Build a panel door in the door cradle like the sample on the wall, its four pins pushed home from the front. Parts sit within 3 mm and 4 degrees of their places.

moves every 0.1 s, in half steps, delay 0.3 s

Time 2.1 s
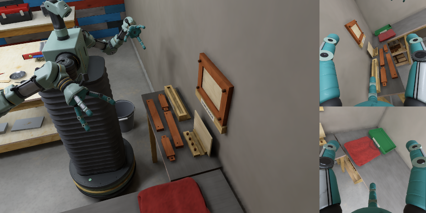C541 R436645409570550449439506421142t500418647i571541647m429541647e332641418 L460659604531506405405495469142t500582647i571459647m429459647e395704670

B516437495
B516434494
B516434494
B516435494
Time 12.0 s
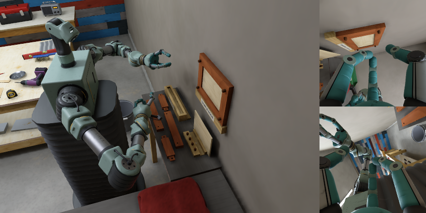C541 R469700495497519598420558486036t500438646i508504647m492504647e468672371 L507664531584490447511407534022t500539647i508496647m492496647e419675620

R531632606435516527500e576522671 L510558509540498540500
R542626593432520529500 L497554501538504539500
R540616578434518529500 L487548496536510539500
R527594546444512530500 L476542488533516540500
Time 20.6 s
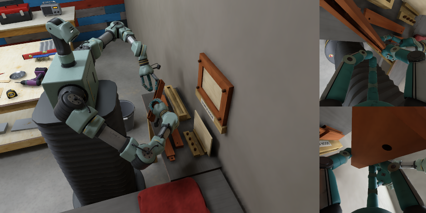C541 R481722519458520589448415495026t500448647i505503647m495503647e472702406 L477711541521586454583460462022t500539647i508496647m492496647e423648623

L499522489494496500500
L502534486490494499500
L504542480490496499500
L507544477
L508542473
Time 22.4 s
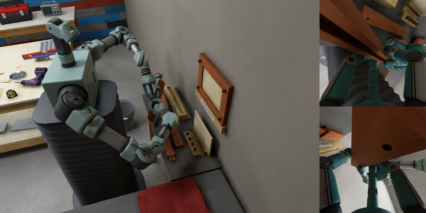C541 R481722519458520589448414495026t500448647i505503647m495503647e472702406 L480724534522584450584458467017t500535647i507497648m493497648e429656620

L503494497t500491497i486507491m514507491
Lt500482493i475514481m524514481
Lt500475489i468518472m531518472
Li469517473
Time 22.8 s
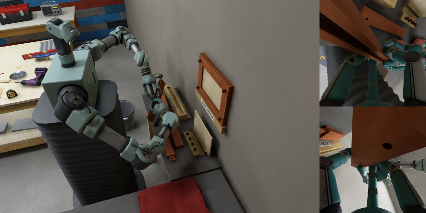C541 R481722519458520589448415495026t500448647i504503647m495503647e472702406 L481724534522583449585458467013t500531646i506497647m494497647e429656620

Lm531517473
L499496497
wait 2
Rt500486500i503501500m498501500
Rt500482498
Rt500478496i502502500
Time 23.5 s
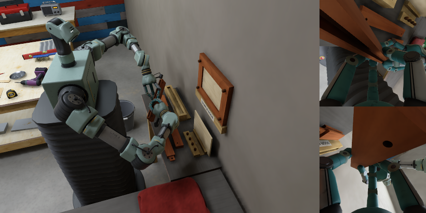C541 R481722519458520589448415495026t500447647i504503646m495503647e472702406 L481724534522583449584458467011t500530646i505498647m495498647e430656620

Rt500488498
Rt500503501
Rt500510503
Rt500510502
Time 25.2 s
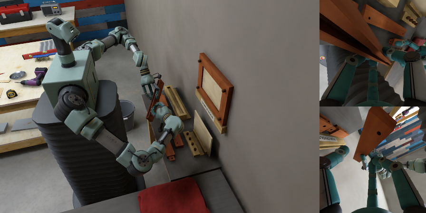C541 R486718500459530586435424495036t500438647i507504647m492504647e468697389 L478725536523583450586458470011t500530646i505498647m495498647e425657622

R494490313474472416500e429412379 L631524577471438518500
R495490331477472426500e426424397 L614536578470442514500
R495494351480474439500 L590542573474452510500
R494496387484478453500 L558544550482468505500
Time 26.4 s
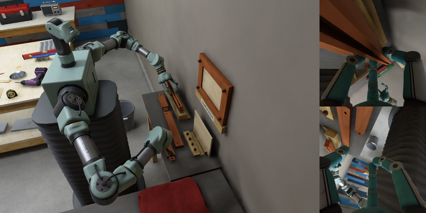C541 R486717443486576563402499479036t500438647i507504647m492504647e446674354 L509736557536576445593474526011t500530646i505498647m495498647e429664619

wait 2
R499498502
L497496501
hold
R497498501
hold
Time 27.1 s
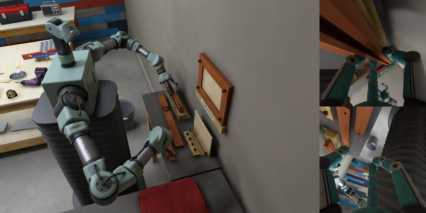C541 R486718443486576563402499478036t500438647i507504647m492504647e446674354 L509736557536576445593474526011t500530646i505498647m495498647e429664619

hold
L496498499500498500500
L496500499502498501500
L494504498
L496508499502498501500
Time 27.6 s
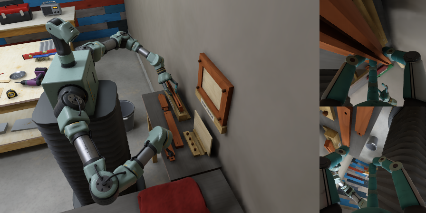C541 R486718443486576563402499478036t500438647i507504647m492504647e446674354 L509736558536576445593474526011t500530646i505498647m495498647e429664619

L497510497
L497510497
L499508497
L499506496
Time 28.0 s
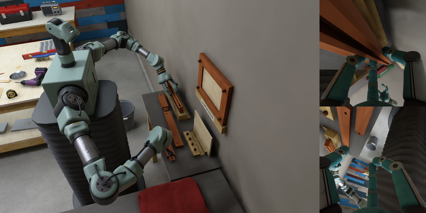C541 R486718443486576563402499478036t500438647i507504647m492504647e446674354 L508737557536576446593475527011t500530646i505498647m495498647e429664619

L499502496
L499500496498500499500
L498500499496502499500
L500500500
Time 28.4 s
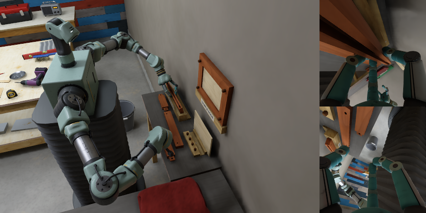C541 R486718443486576563402499478036t500438647i507504647m492504647e446674354 L508739557536576447593475527011t500530646i505498647m495498647e430665618

L497500501496502499500
L494500500497500501500e505500497
L494498500498500508500e512494495
L499498502495500517500
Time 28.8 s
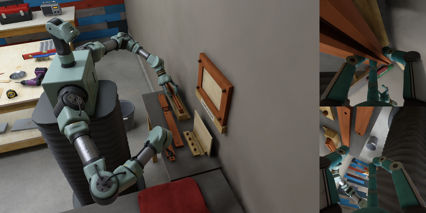C541 R486718443486576563402499478036t500438647i507504647m492504647e446674354 L509740557536575445593475527011t500530646i505498647m495498647e429666618

L504498501494500525500
L508498502493500529500
L506500500493500527500
L504502501493500521500
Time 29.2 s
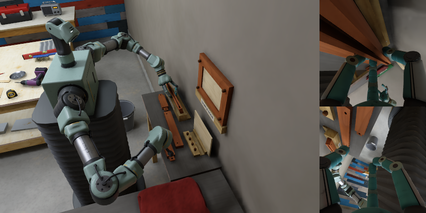C541 R486718443486576563402499478036t500438647i507504647m492504647e446675354 L508740557533576444594480528011t500530646i505499647m495498647e431666617

L502504501496500513500
L501506503497500510500
L501508503498500508500
L502508501498500508500
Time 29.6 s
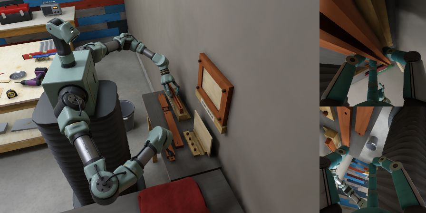C541 R486718443486576563402499478036t500438647i507504647m492504647e446674354 L510741557521577441596495528011t500530646i505499647m495498647e436666615

L502506501498500508500
hold
hold
hold
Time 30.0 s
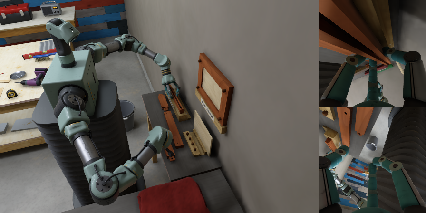C541 R486718443486576563402499478036t500438647i507504647m492504647e446674354 L510742558518577439596500528011t500530646i505499647m495498647e438668613

hold
L498502499t500497499i485507490m515507490
Lt500523502i502498500m498498500
Lt500522502
Lt500522501
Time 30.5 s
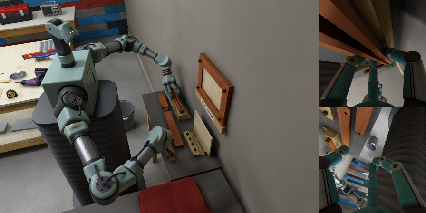C541 R486718443486576563402499478036t500438647i507504647m492504647e446675354 L510742558517577439596501528011t500530646i505498647m495498647e438668613

Lt500520498
Lt500511499
Lt500505499
Lt500499500
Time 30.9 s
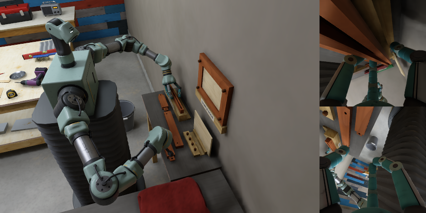C541 R486718443486576563402499478036t500438647i507504647m492504647e446675354 L510743558517578439596501528031t500554648i507497647m493496647e438668613

hold
hold
L490482512
L484468522
L482452530504502501500
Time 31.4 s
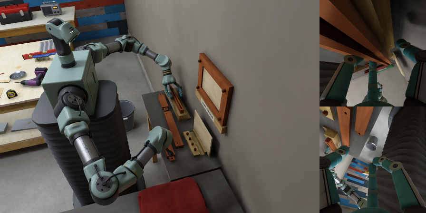C541 R486718443486576563402499478036t500438647i507504647m492504647e446674354 L510743558517578439596501528036t500562647i507496647m493496647e438668613

L481446526508506502500
L482444492516514501500
L482446452525522502500e531448487
L480452405530524497500e555442471
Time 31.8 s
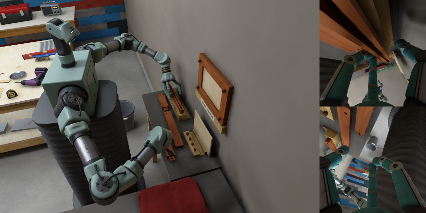C541 R486718443486576563402499478036t500438647i507504647m492504647e446674354 L508736562516579441596501527036t500562647i507496647m493496647e435665615

L477462373533522494500
L475474354530518491500
L475484347525514489500
L474490345521510488500
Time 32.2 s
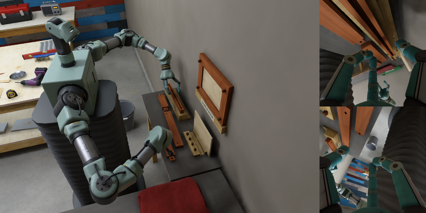C541 R486718443486576563402499478036t500438647i507504647m492504647e446674354 L505730548510587452599496515036t500562647i507496647m493496647e441656613

L473498342514508488500e591478411
L469506339509506490500
L469514335505502491500
L465520332497500495500
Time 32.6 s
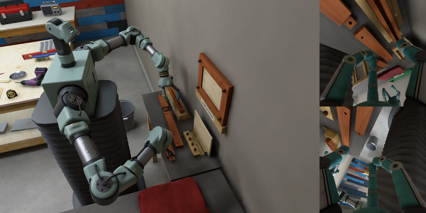C541 R486718443486576563402499478036t500438647i507504647m492504647e446674354 L502729528513591462599490509036t500562647i507496647m493496647e454651603

L464526329490496497500
L462532328482492498500
L462536328477486501500
L464544335468482502500
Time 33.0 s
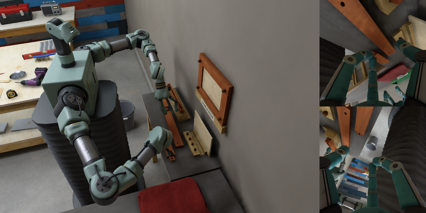C541 R486718443486576563402499478036t500438647i507504647m492504647e446674354 L498732502516591462599486508036t500562647i507496647m493496647e467653586

L468548349463478505500
L474550385463476503500
L481546422468476502500
L488544458477480501500
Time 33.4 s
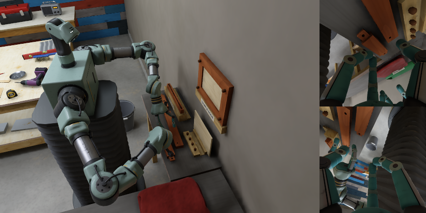C541 R486718443486576563402499478036t500438647i507504647m492504647e446674354 L493739475519585451598489517036t500562647i507496647m493496647e473667570

L493540481484486499500
L497530495
L498518499
hold
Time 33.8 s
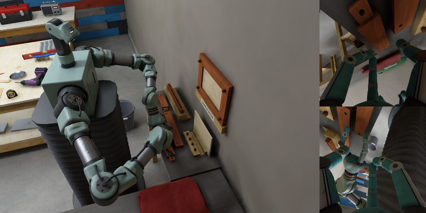C541 R486718443486576563402499478036t500438647i507504647m492504647e446674354 L491746464524577441595493530036t500562647i507496647m493496647e470683566

L497502501
hold
hold
hold
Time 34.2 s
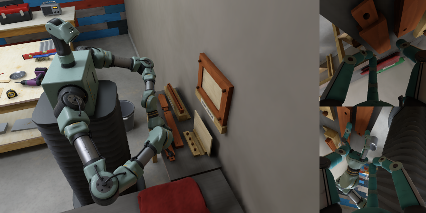C541 R486718443486576563402499478036t500438647i507504647m492504647e446674354 L492748464525577441595493531036t500562647i507496647m493496647e468686567

hold
hold
hold
L499498504
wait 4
L497500501
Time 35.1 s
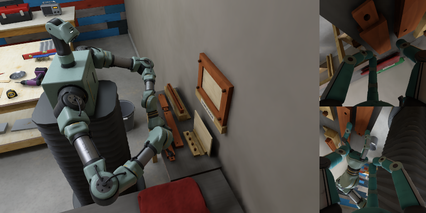C541 R486718443486576563402499478036t500438647i507504647m492504647e446674354 L492749464525577441595493531036t500562647i507496647m493496647e468686567

L497504501
L497512501
L497520501498500499500
L499528502
L497530501
L499526502
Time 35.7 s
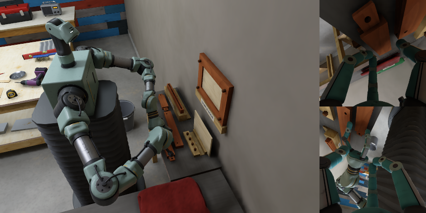C541 R486718443486576563402499478036t500438647i507504647m492504647e446674354 L492750464525577441595493531036t500562647i507496647m493496647e467687567

L497518501
hold
hold
hold
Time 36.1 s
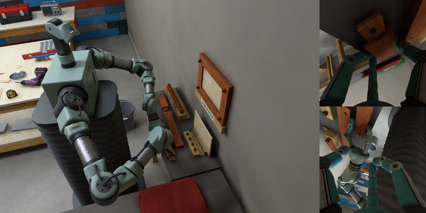C541 R486718443486576563402499478036t500438647i507504647m492504647e446674354 L492755464525576440595493531036t500562647i507496647m493496647e466690566

hold
L499498502t500491500i496502500m504502500
hold
L501498503t500492500
L501496503t500495500i492504495m508504495
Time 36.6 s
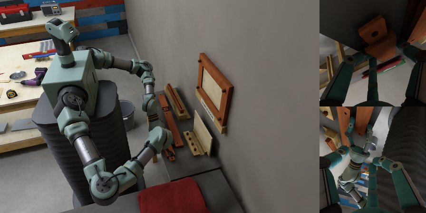C541 R486718443486576563402499478036t500438647i507504647m492504647e446674354 L492755464525576440595493531035t500560647i507497647m493496647e466691566

Lt500485499i481510486m519510486
L501496503t500474496i472516476m528516476
Lt500472495i470516473m530516473
L499494502t500471494i470516473m531517473
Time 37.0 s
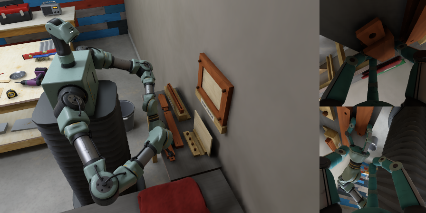C541 R486718443486576563402499478036t500438647i507504647m492504647e446674354 L492755464525576440595493531028t500555647i505498647m494498647e466691566

L499478502t500472495i470517473
L499458502
L500438506506506495500
L502426513514512490500
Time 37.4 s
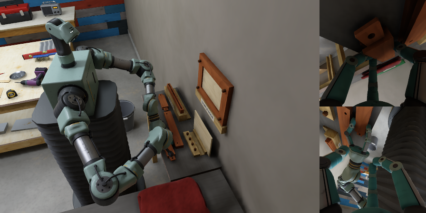C541 R486718443486576563402499478036t500438647i507504647m492504647e446674354 L493754464525576440595493531026t500552646i505497647m495497647e466690566

L509414537530526478500
L522404564543538465500
L537398596559552454500
L548400618570560445500e522326516
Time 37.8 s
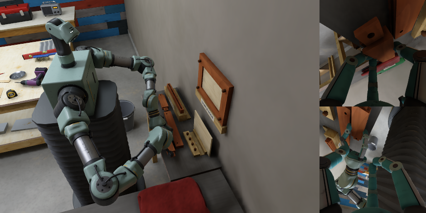C541 R486718443486576563402499478036t500438647i507504647m492504647e446674354 L493745466525579444596487525026t500552646i505497647m495497647e470680567

L554404628580564441500
L556410633584564441500
L557414631588564442500
L556416633592564443500
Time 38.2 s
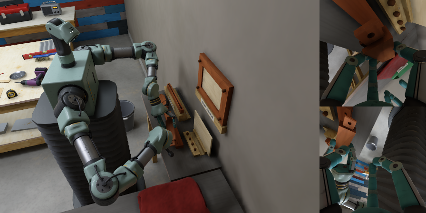C541 R486718443486576563402499478036t500438647i507504647m492504647e446674354 L500730483534587463591459488026t500552646i505497647m495497647e475654570

L554412635593562446500
L552412638592560449500
L547416641588556455500e463426538
L540426637582552461500e459474569
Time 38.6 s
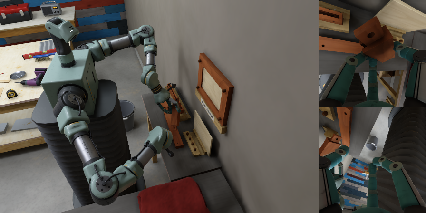C541 R486718443486576563402499478036t500438647i507504647m492504647e446674354 L511716507555583493559455433026t500552646i505497647m495497647e473632571

L528456616573546469500e468520576
L518484588562540476500e479548565
L508512553543528484500e492560544
L504524527e500560521
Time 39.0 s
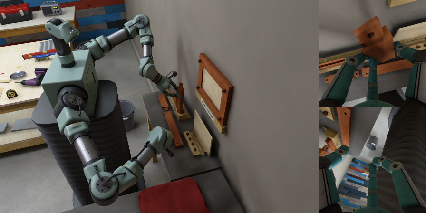C541 R486718443486576563402499478036t500438647i507504647m492504647e446674354 L518705527571570508529482406026t500552646i505497647m495497647e467624579

L499522508
L499516504503500497500
L497506501
hold
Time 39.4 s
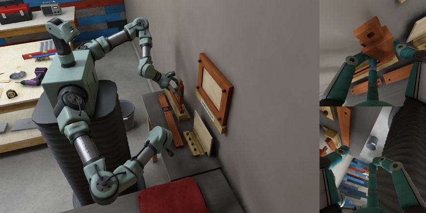C541 R486718443486576563402499478036t500438647i507504647m492504647e446675354 L519708532575565511519494402026t500552646i505497647m495497647e466633585

hold
hold
hold
L497502503501498498500
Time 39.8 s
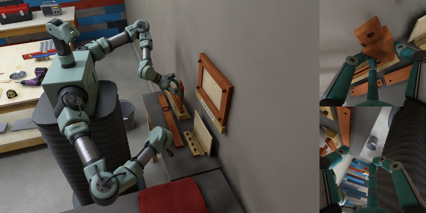C541 R486718443486576563402499478036t500438647i507504647m492504647e446675354 L519709532576564512520495402026t500552646i505497647m495497647e466634585

L496506505503496497500
L496508505
L498510506503496497500
L497510503
L497512503
L497512501
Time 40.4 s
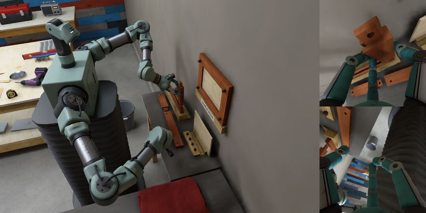C541 R486718443486576563402499478036t500438647i507504647m492504647e446675354 L519711533577563514521496402026t500552646i505497647m495497647e467636583

L497512501
L499512497
L497512497
L499512497e504524501
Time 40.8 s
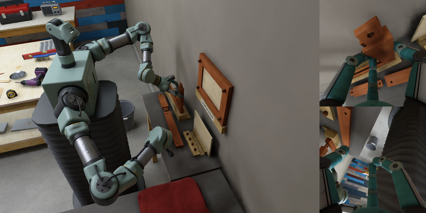C541 R486718443486576563402499478036t500438647i507504647m492504647e446675354 L519713533577562515522496403026t500552646i505497647m495497647e468638583

L498512499e500532506
L497512501e499534510
L497514503e497532510
L497512503e498526508
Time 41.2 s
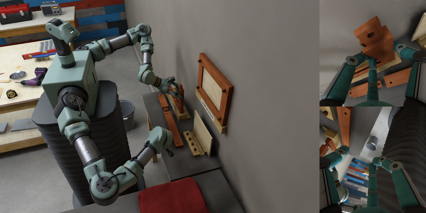C541 R486718443486576563402499478036t500438647i507504647m492504647e446674354 L519715532577562515522496402026t500552646i505497647m495497647e469640583

L497512501
L497512501
L497510501
L497512501
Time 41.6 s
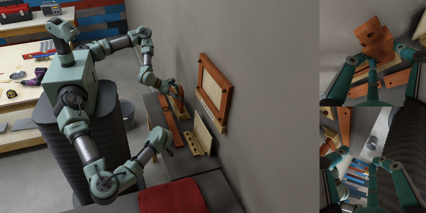C541 R486718443486576563402499478036t500438647i507504647m492504647e446674354 L519717532577562515522496402026t500552646i505497647m495497647e468645584

L495510503
hold
hold
hold
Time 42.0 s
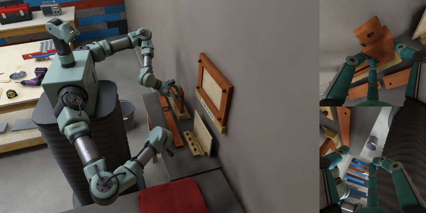C541 R486718443486576563402499478036t500438647i507504647m492504647e446674354 L519719532577562515522496402026t500552646i505498647m495497647e468647584

hold
Lt500514500i502498500m498498500
Lt500518498
L497502501t500522496
Lt500512498
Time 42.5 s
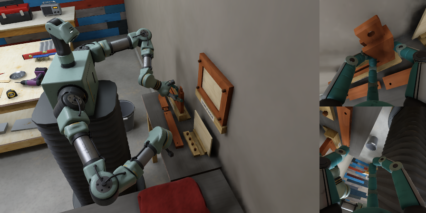C541 R486718443486576563402499478036t500438647i507504647m492504647e446674354 L519720532577562515522496402027t500554646i506498647m495498647e468647584

Lt500497501
Lt500490503
Lt500490502
Lt500494501
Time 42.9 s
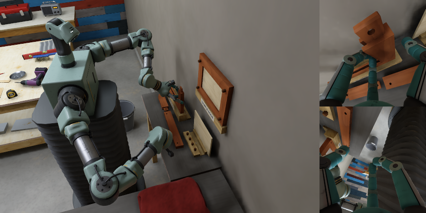C541 R486718443486576563402499478036t500438647i507504647m492504647e446674354 L519720532577562515522496402043t500572644i508496647m493496647e468647584

hold
hold
L482486503
L468476502
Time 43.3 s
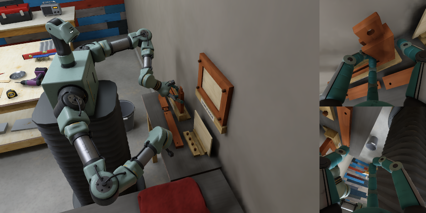C541 R486718443486576563402499478036t500438647i507504647m492504647e446674354 L519720532577562515522496402037t500562646i508496647m493496647e468647584

L454466500500496500500
L448464498499492502500
L448472500496482507500
L446484504490468512500
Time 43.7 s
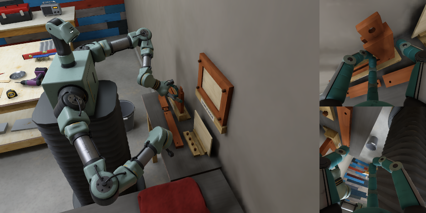C541 R486718443486576563402499478036t500438647i507504647m492504647e446674354 L516718532577562515522496403037t500562646i508496647m493496647e468646584

L440506510486452519500
L431528518482438524500
L421552531480422529500
L413570542481408534500
